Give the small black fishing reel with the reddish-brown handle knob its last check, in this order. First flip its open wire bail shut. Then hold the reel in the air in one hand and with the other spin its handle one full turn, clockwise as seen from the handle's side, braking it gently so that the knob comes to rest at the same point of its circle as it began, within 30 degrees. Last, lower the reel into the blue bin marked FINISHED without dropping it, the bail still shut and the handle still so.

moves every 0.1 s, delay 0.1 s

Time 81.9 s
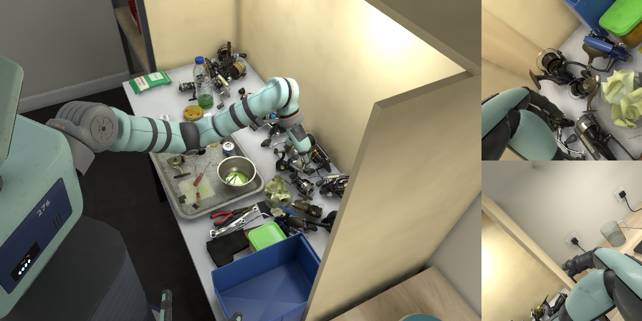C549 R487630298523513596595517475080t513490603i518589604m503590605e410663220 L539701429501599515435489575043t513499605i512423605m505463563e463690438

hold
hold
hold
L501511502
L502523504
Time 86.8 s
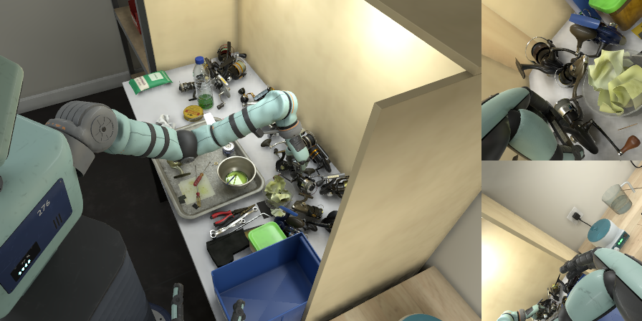C549 R491632303509489599587550498069t513498605i518579606m503580605e418670227 L540709431502599515435490575014t514482604i513447604m506462553e461692436

R509509519526487532500t500511500i500494500m500497500 L498450498e513478511
R509509520526488535500t500504500i500496500m500496500 L494443488498500499500t502476493i502511497e513476512
R510509520526488537500t500509500m500496500 L489439477497499498500t500489497i501506499e510475514
R509509521525488538500t500499500i500500499 L486440471497499498500t500490498i502510497e509473514
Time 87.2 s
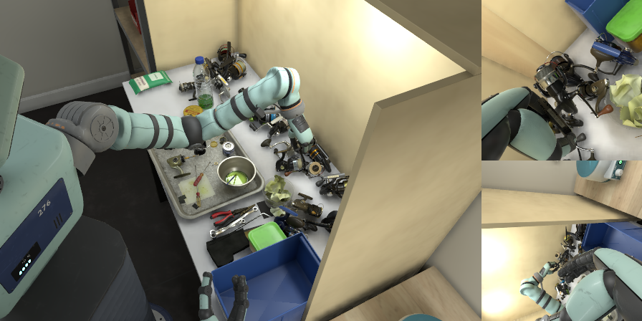C549 R496636311505454588549578538054t513507605i518573606m503575605e426679239 L539687427503599514435492575000t515464600i515459601m506462553e466682442

R509509521524488539500i500500499m500498500 L485443468496499498500t500491497i502513495
R507506517519490532500i500501500 L488456473496499498500t499506504i499494503m500501510
R502502508509495516500i500500501 L493478486t499503503i499496503
Li499497503
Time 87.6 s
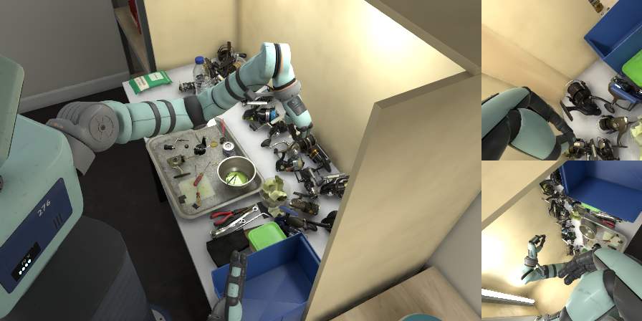C549 R500639319521434572500574567054t513506605i518573605m503573605e429685248 L534667416506599510433496574000t513467603i514456604m506463557e468672447

Ri500499500 Lt500498501i500501501
R498498499500500500500 L498498499500500500500t500496501i501504500
Lt500496500
Lt500497499i501504499
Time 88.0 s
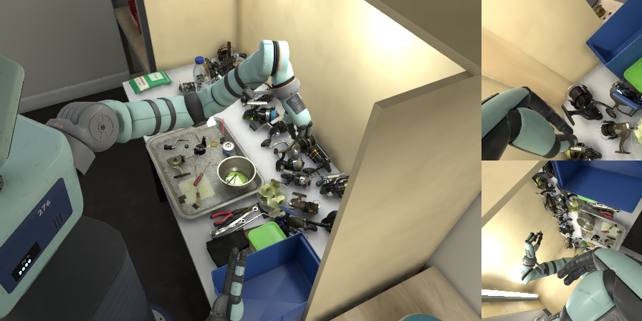C549 R500639319522434572499574567054t513506605i518573605m503573605e429685248 L534667415506599510433497574000t513467605i514456606m506463563e468672447

Lt501487495i502514494m500500498
R499499500 L499499500t502482492i503520491m500500497
L499506501502497499500t501490496i501510496m500500498
L498514501505493497500t500512501i498486502m500501500
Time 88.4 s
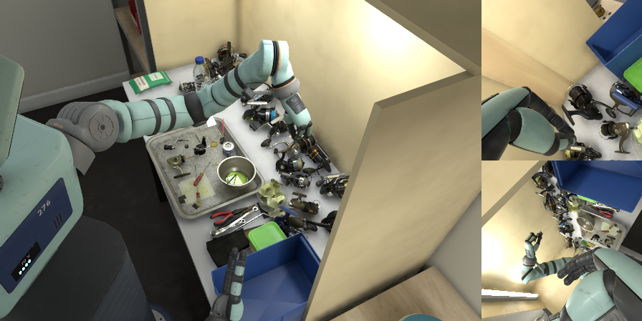C549 R500639319522434572499574567054t513506605i518573605m503573605e429685248 L534667416506599510433497574000t512465604i515458605m506463561e468673447

R498498499 L497521502507491497500t500531501i498468502m500500502
L497526503508490497500t500533500i498470501e491524491
L497529503508488496500t500525499i500475498e489528488
L497531503509488496500e487527488
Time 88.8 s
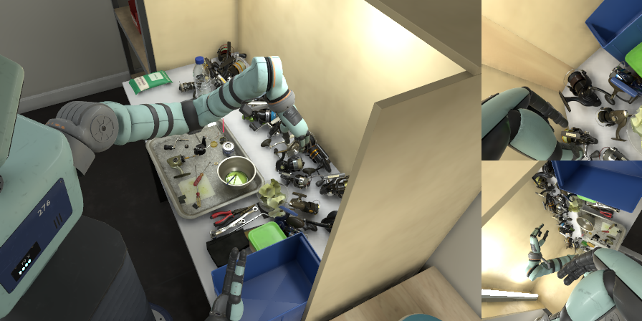C549 R500639319522434572499574567054t513506605i518573605m503573605e429685248 L534678417509597522423493563032t512492605i512431607m506463562e463683445

L497532503509488496500e486526488
L497532503509488496500t500501500i500498500
L498531503508489496500
L498529502507490496500
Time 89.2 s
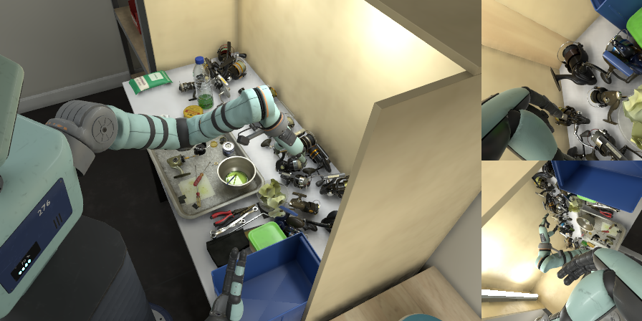C549 R500639319522434572499574567054t513506605i518573605m503573605e429685248 L533693419509593536412491547044t512499604i513422605m506463562e456693440

L498525502507492497500
L498519502506493498500
L498511501
L498503500501499499500
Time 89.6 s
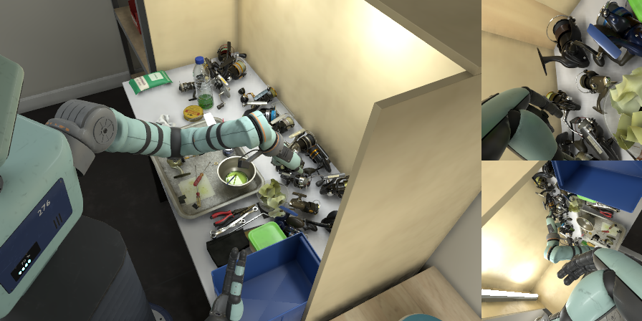C549 R500639319522434572499574567054t513506605i518573605m503573605e429685248 L533703421508589544407490535043t512499604i513423606m506463562e452698439

hold
hold
L500509505500499500500
L501519510
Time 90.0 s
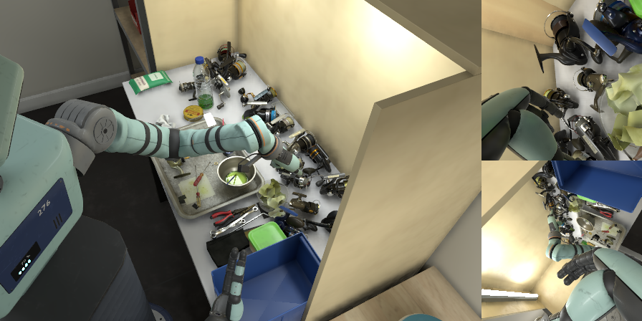C549 R500639319522434572499574567054t513506605i518573605m503573605e429684248 L533704421508589545407491535043t512499604i513423606m506463562e450698440

L501523511
L501522511
L500517509
L500511507
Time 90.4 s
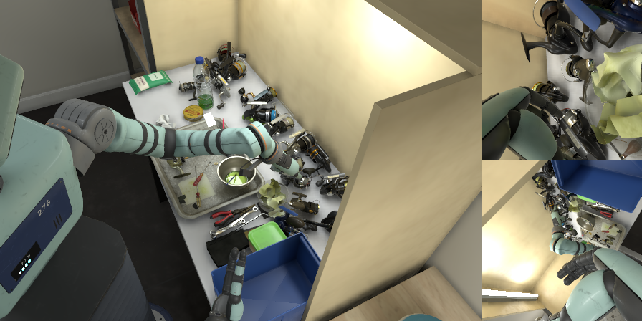C549 R500639319522434572499574567054t513506605i518573605m503573605e429685248 L533715426507589545406491534043t512499604i513423606m506463562e446699442

L499505503
hold
L499498499
hold
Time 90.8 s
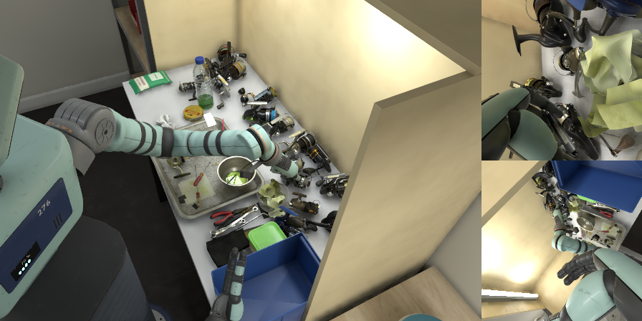C549 R500639319522434572499574567054t513506605i518573605m503573605e429684248 L534717427508589545406491534041t512497604i513424606m506463562e445699442

Lt500498500i500501500
Lt500495500i500504500
hold
Lt500496500i500503500
Lt500497500i500503500
Lt500497500i500504500
Lt500497500
Lt501497500i500504500
Lt501496500i500504500
Lt500496500i500504500
Lt500496500i500505500
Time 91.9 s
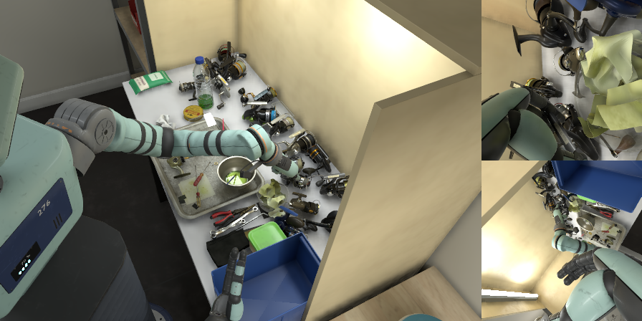C549 R500639319522434572499574567054t513506605i518573605m503573605e429685248 L534717427508589545406491534028t513489604i513433606m506463562e445699442

Lt500496500i500505500
Lt500496500i500506500
Lt500496500i500506500
Lt500499500i500502500
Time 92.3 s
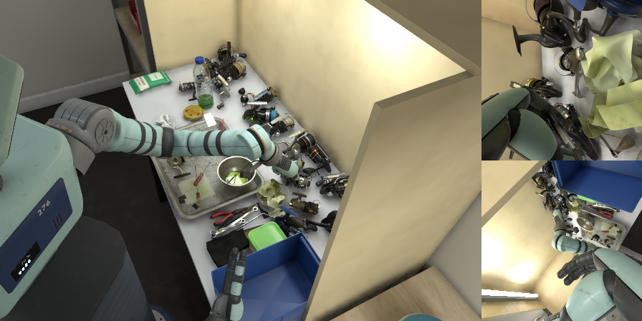C549 R500639319522434572499574567054t513506605i518573605m503573605e429685248 L534717427508589545406491534022t513486605i513438606m506463562e445699442

Lt501493499i501507498m500500499
Lt501487498i502512497m500500497
Lt501483496i502515496
Li501511497m500500497
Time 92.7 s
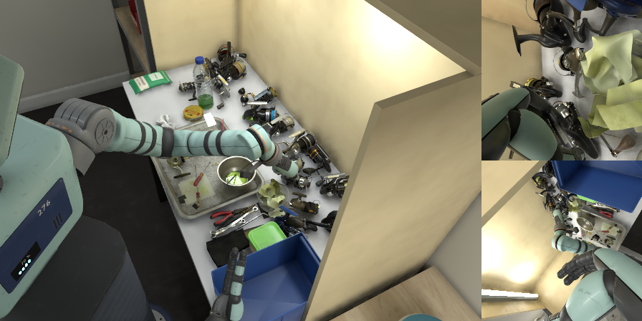C549 R500639319522434572499574567054t513506605i518573605m503573605e429685248 L534717427508589545407491534015t513482604i514445604m506463560e445699442

Lt501484496i500511497m500500497
hold
Li501510498m500500497
Lt502486497
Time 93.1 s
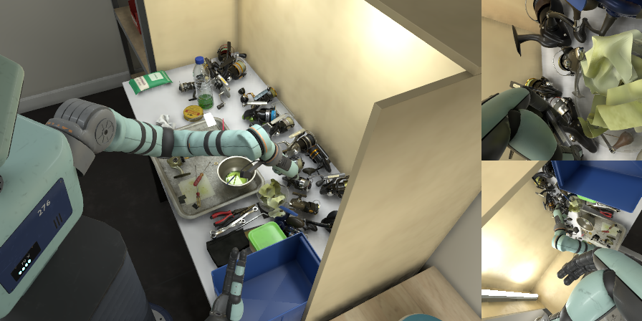C549 R500639319522434572499574567054t513506605i518573605m503573605e429685248 L534717427508589545407491534014t513481604i513445604m506463557e445699442

hold
L499497500m500500498
hold
hold
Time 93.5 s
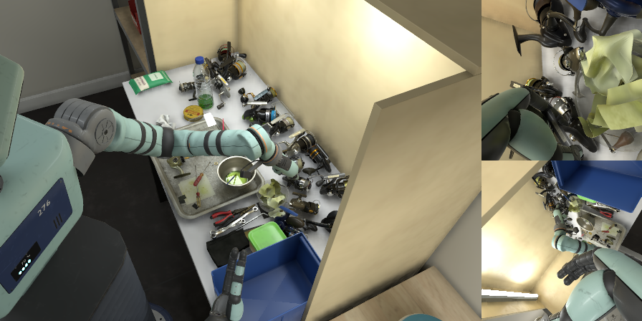C549 R500639319522434572499574567054t513506605i518573605m503573605e429685248 L534717427508589545407491534014t513481604i513445604m506463554e445699442

L499497499m500499498
hold
hold
hold
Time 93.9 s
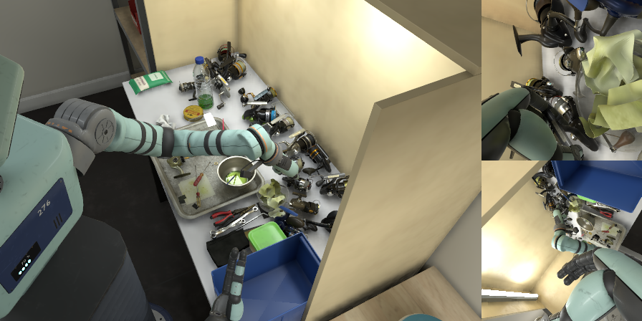C549 R500639319522434572499574567054t513506605i518573605m503573605e429685248 L534717427508589545407491534015t513481604i513445604m506462553e445699442

R500500500497502501500 L500497502497500501500t502481495i502514496
R501500501493504503500 L501495505495501503500t502480495i502515496
R501500502491505505500 L502492508491503505500
R501501503491505505500 L503489510488504507500t502479494
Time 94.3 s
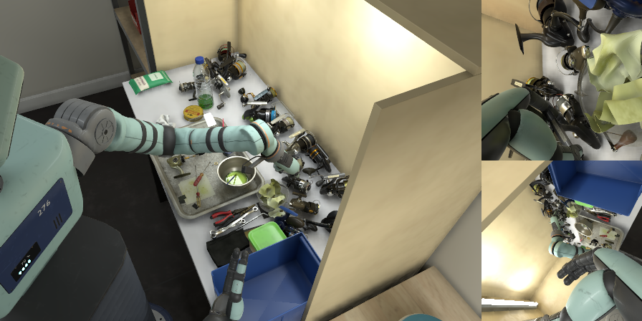C549 R501640320528442576499579561054t513506605i518573605m503573605e430681245 L535716429504593538408489537013t513481604i514448603m506462552e447697443

R501502504490505505500 L504485510487505508500
R502501504489506506500 L504481510488506507500t502485495i501507498e516486504
R502501505488506506500 L502474508491507505500t501491497i501507498
R502502506488507506500 L501466505493508504500t501491497
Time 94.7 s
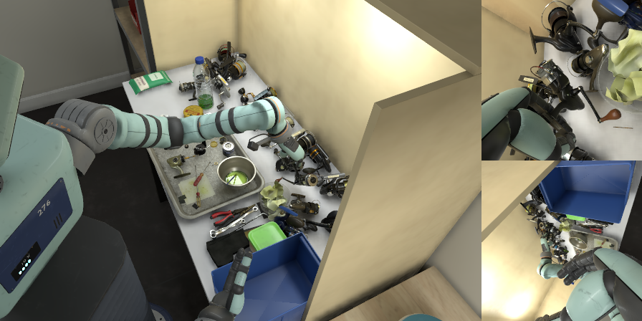C549 R503641322539458582496588547054t513506605i518573605m503573605e432673240 L536709433497598521413487547000t514466601i515457602m506462552e452691446

R502502508488507507500 L500459501496511502500t501490497i501508497
R502501509487507507500 L498455496499512500500t501489496i501509497
R502501510486507507500 L492454483499509499500t501488496e512478508
R502502510486507507500 L486456469497506499500i501511496e510482506
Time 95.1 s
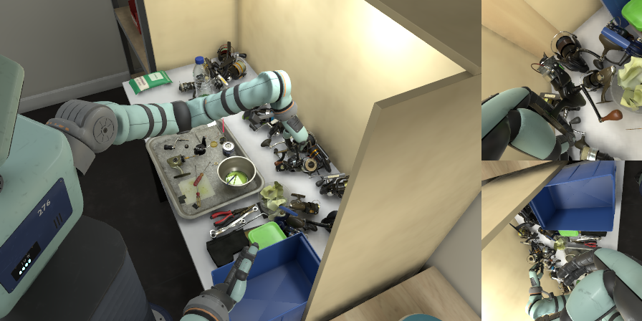C549 R505644327551478583491595530054t513506605i518573605m503573605e436662239 L535691430498598518421487560000t514466602i516458603m506462552e458680451

R502502511486508507500 L483457461496506499500t501487495i501512495e509480506
R502502513486508507500 L481459459496505499500t502489496i502513494e510478506
R502501514487508508500 L481462459495505499500e511478504
R502501514487507507500 L481466460495505499500t502507504i498494503m499502510e512479501
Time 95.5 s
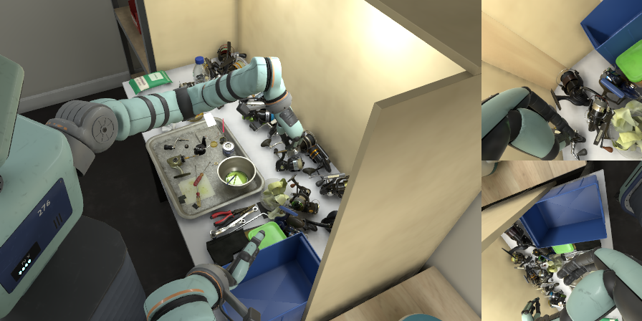C549 R507646332562501578483598512054t513506605i518573605m503573605e443649243 L528674413502599513426492567000t509462601i515462602m506462552e461671454

R500500509491504504500 L488478474497503500500t504504504i499496503
L495492490t505502503
R498499500 Lt504498501m500499503
Lt502495499i501505498
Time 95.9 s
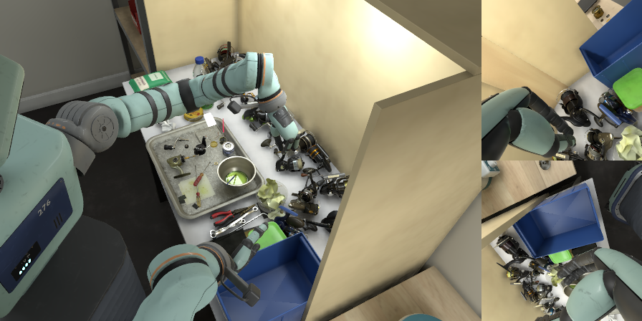C549 R508647334565510576479598505054t513506605i518573605m503573605e445644246 L525668407502599511428494569000t511466604i514456606m505464562e463667455

Lt502496499m501500498
L499499500499498500500t502498499i501503499
L501500502497493502500t501510501i499490502
L504502504496487504500t501528502i498471503m500500501
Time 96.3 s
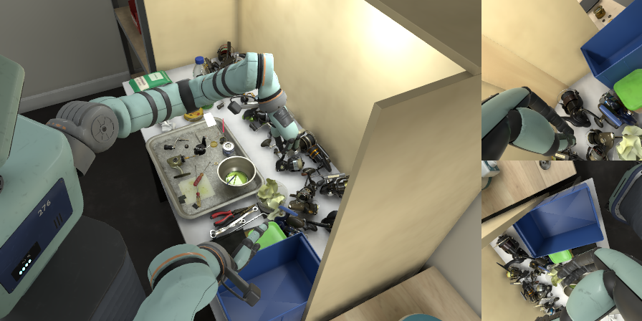C549 R508647335565510576479598505054t513506605i518573605m503573605e445644246 L526669407500600509425494566000t512467604i514456606m506464560e463667455

L506503506494484505500t501537500i498463500
L506504507493482505500i499470498
L506506508493481505500e498505499
L507507508493480505500m500500501
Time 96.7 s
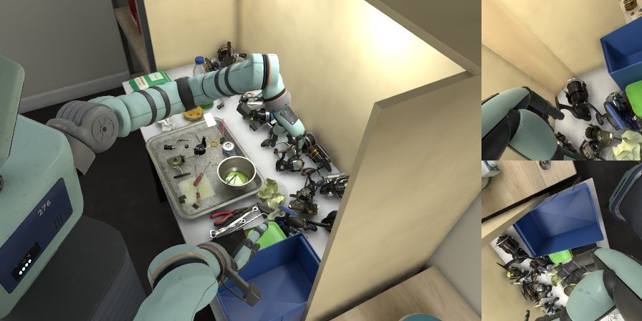C549 R508647334565510576479598505054t513506605i518573605m503573605e445644246 L529672410491600498411493545046t513502605i512423607m506464562e462667456

L508509509492479505500
L508511510492478506500
L508512510492478506500e498506500
L508513511492478506500e498507499
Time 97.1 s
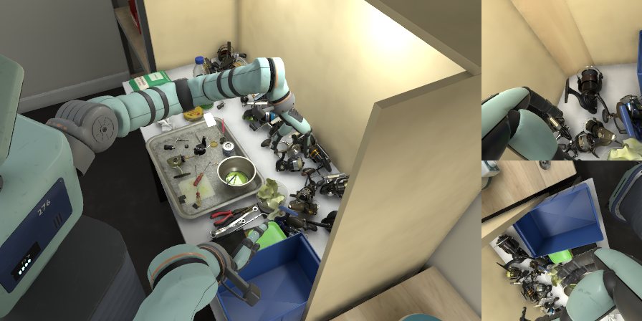C549 R508647335565510576479598505054t513506605i518573605m503573605e445644246 L533677414485597481402488515049t513504604i512421607m506464563e460668457

L508514512491477506500e497507499
L508515512492477506500e498506498
L508517512492477506500
L508518512492478506500
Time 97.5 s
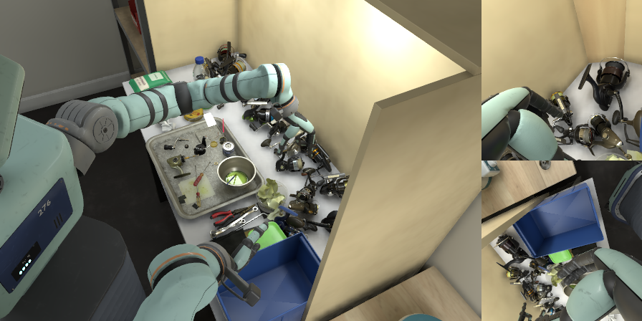C549 R508647335565510576479598505054t513506605i518573605m503573605e445644246 L537684419485592463404478483049t513504604i512421607m506464563e458671457

L508519512492479506500
L508519513492479505500
L507518512493480505500
L506518512494481505500e501510494
